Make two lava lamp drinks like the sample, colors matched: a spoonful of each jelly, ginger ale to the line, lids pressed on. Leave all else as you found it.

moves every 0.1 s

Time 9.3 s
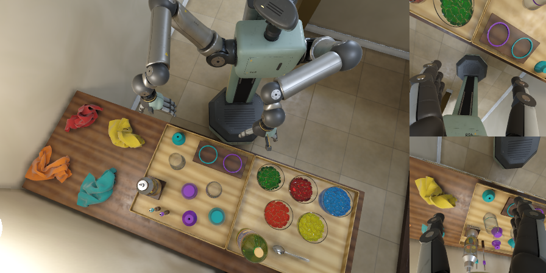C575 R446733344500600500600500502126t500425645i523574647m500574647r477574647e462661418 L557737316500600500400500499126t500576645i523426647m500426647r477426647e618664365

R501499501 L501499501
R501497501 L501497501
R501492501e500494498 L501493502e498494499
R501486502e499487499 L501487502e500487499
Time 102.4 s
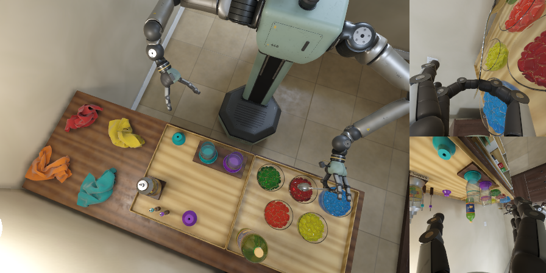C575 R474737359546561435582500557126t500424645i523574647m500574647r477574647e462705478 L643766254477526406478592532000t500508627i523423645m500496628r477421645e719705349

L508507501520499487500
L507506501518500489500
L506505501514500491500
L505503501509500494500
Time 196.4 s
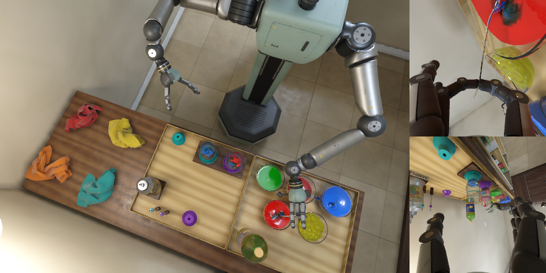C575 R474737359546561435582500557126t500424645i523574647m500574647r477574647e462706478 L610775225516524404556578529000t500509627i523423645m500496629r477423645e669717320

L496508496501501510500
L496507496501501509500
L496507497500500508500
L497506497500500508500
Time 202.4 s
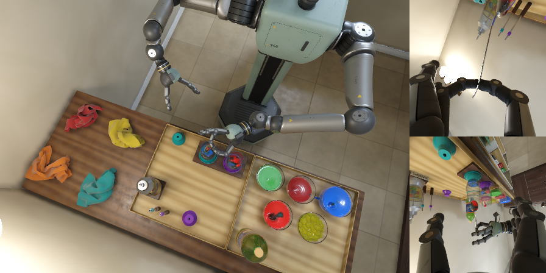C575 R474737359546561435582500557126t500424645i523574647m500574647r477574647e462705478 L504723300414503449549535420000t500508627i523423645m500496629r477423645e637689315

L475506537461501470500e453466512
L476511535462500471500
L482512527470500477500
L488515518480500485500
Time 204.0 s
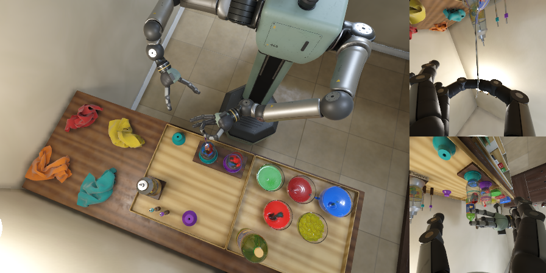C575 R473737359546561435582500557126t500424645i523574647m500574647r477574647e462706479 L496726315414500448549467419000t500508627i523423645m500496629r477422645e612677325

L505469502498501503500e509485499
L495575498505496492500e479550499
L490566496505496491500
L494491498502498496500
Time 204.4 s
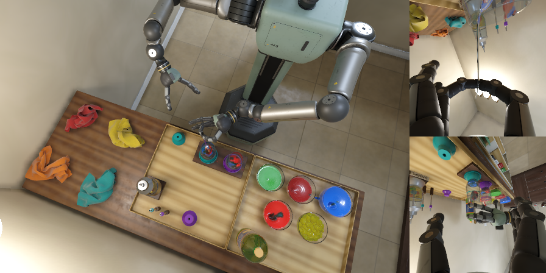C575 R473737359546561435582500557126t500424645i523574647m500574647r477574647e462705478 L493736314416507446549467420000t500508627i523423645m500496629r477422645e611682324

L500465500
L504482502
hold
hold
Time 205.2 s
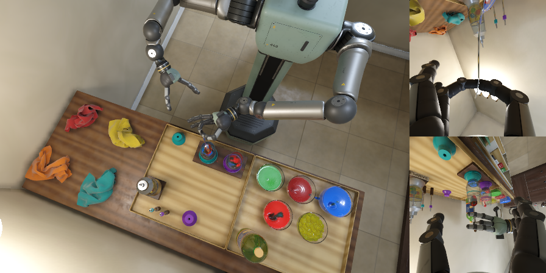C575 R474737359546561435582500557126t500424645i523574647m500574647r477574647e462705478 L494729315416507446549467419000t500508627i523423645m500496629r477422645e616679322

hold
hold
hold
hold
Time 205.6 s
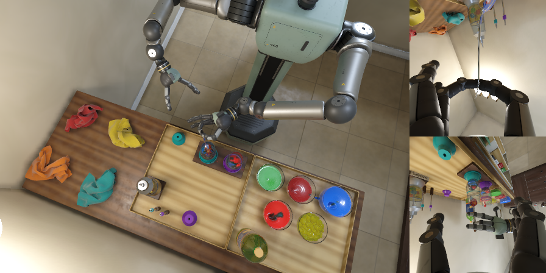C575 R474737359546561435582500557126t500424645i523574647m500574647r477574647e462705478 L493729314416507446549467419000t500508627i523423645m500496629r477422645e616679322

hold
hold
hold
hold
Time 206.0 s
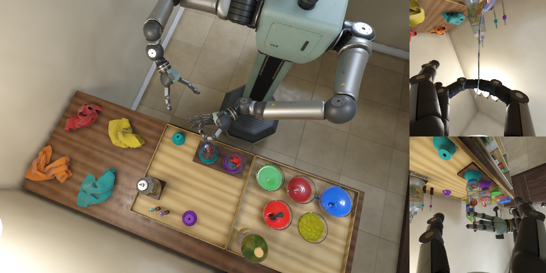C575 R474737359546561435582500557126t500424645i523574647m500574647r477574647e462705478 L494729315416507446549467419000t500508627i523423645m500496629r477422645e616679322

hold
hold
L506494495507500505500
L512488488515500512500
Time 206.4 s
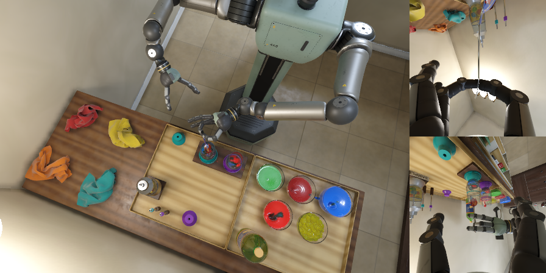C575 R473737359546561435582500557126t500424645i523574647m500574647r477574647e462705478 L495728313416507446551476417000t500508627i523423645m500496629r477422645e618680322

L521485477526500521500e535516486
L527484468536500528500e545524485
L530487463540499531500e548535489
L530492462541499531500e545538493
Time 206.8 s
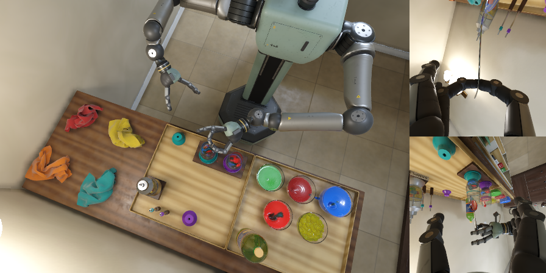C575 R474737359546561435582500557126t500424645i523574647m500574647r477574647e462706478 L505723298415503448548542423000t500508627i523423645m500496629r477422645e636690316

L529500464541498530500e538537498
L528506465541497531500e531539502
L526515469542497530500e526540505
L523521472543497529500e520537507
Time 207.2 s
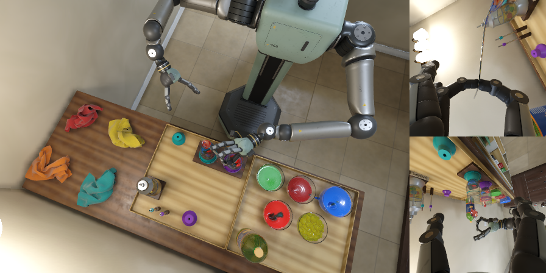C575 R474737359546561435582500557126t500424645i523574647m500574647r477574647e462706478 L516727283416500445520593470000t500508627i523423645m500496629r477422645e651707316

L518528479543497528500e515538510
L516533484543497527500e511537511
L519531488536497523500e512531511
L526526487527496518500e517524511
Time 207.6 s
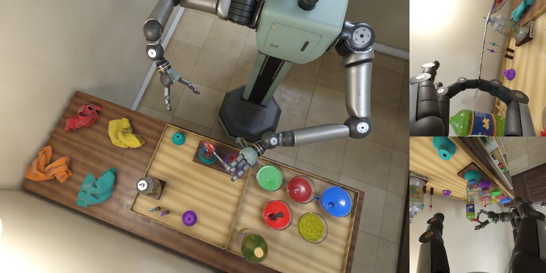C575 R474737359546561435582500557126t500424645i523574647m500574647r477574647e462706478 L524740275418505443486595528000t500508627i523423645m500496629r477422645e658722320

L540520481517493511500e525513509
L552512475506491504500e532503508
L560509471502491500500e536498508
L561509471501491499500e535496509
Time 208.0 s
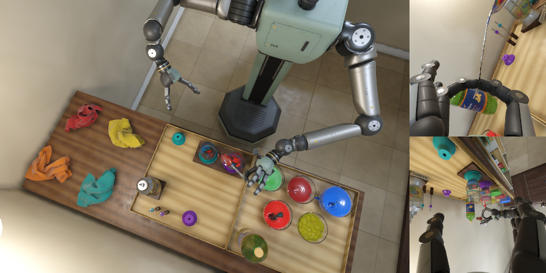C575 R474737359546561435582500557126t500424645i523574647m500574647r477574647e462706478 L546747263426507434476590536000t500508627i523423645m500496629r477422645e672724324

L559509471500491499500e531496509
L559509471500490499500e529496510
L559509471500490500500e526495510
L560508470500490500500
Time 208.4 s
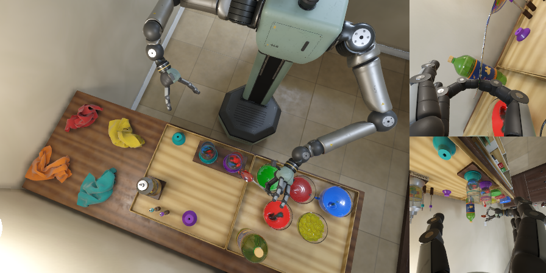C575 R474737359546561435582500557126t500424645i523574647m500574647r477574647e462706478 L571751249436508424472590532000t500508627i523423645m500496629r477422645e685722328

L561509470501490499500
L560509470501491499500e520495510
L560509470500491499500e518494509
L560509470500490500500e515494508
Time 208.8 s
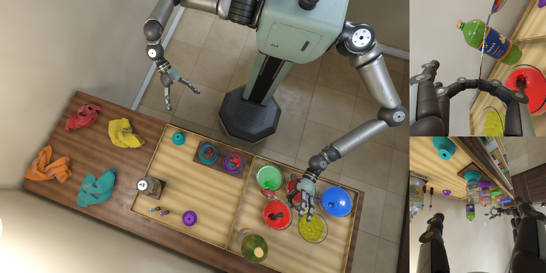C575 R474737359546561435582500557126t500424645i523574647m500574647r477574647e462705478 L596755235447509416469591529000t500508627i523423645m500496629r477422645e695720332

L559509471501490500500
L559508471501490499500
L559509471500490499500
L558509471500491499500e503499502
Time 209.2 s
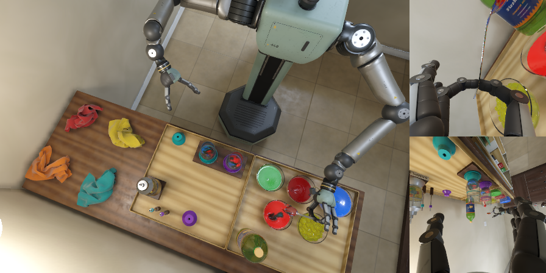C575 R474737359546561435582500557126t500424645i523574647m500574647r477574647e462705478 L622760221460510409466591525000t500508627i523423645m500496629r477422645e700719335

L558508470501491499500e501498500
L558508471502490499500e500499500
L550510477506492495500e501495499
L539510484512494490500e503487497
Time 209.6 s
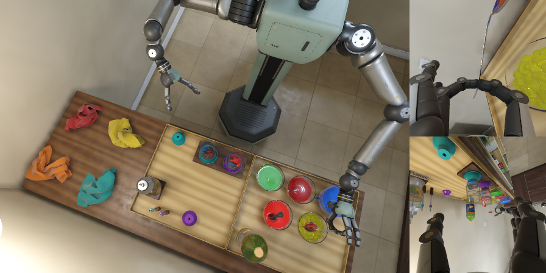C575 R474737359546561435582500557126t500424645i523574647m500574647r477574647e462705478 L644764209472518406469591527000t500508627i523423645m500496629r477422645e701718335

L527509491519496485500e503478495
L517510498524498482500e498475490
L510506500521499484500
L506505501515499488500
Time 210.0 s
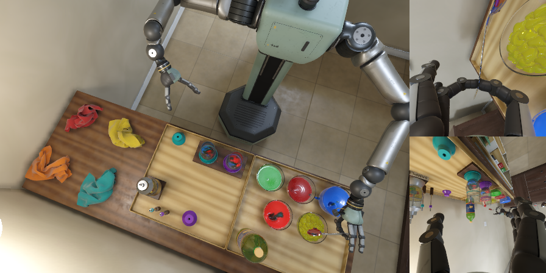C575 R474737359546561435582500557126t500424645i523574647m500574647r477574647e462706478 L651769207483549415489585552000t500508627i523423645m500496629r477422645e701709332

L503502501508499494500
L501500501
L501499501501500500500
hold
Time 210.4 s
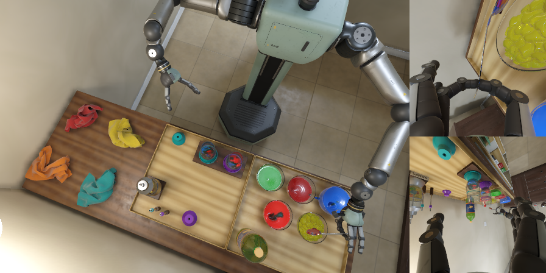C575 R474737359546561435582500557126t500424645i523574647m500574647r477574647e462706478 L652770207485554417492583556000t500508627i523423645m500496629r477422645e699707331

hold
hold
hold
L500499502
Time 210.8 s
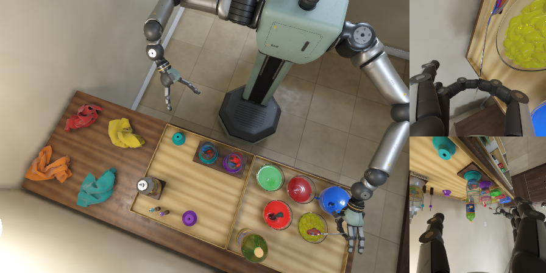C575 R474737359546561435582500557126t500424645i523574647m500574647r477574647e462706478 L652770207485554417492583556000t500508627i523423645m500496629r477422645e699707331

L500498502
hold
hold
L500499501
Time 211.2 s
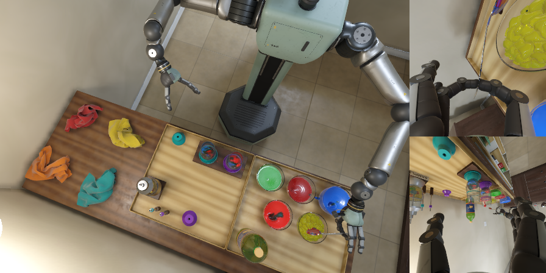C575 R474737359546561435582500557126t500424645i523574647m500574647r477574647e462706478 L651769207485554417492583556000t500508627i523423645m500496629r477422645e699707331

hold
hold
L502497501498501497500
L504494500495502492500
